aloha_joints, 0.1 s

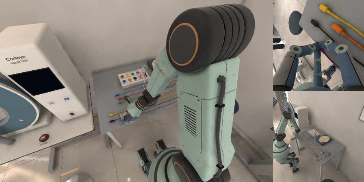R joints 0 17 139 77 46 18, 291 174 40, 1 70 -71, 1 -71 -70, 3, tips 0 -5 144, 10 3 146, -12 3 146. Torso joints 208. Base. Head -22 52. Camera 46 182 629, 57 -23 -79, -37 -93 0
[0.008, 0.301, 2.421, 1.338, 0.806, 0.320, 0.02, 0.000, -0.005, 0.144, 0.010, 0.003, 0.146, -0.012, 0.003, 0.146, 0.208, 0.000, 0.000, 0.000, -0.382, 0.908]

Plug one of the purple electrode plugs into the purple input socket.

[0.018, 0.265, 2.422, 1.296, 0.821, 0.367, 0.00, 0.000, 0.004, 0.138, -0.009, -0.005, 0.134, 0.006, -0.004, 0.135, 0.208, 0.000, 0.000, 0.000, -0.382, 0.908]
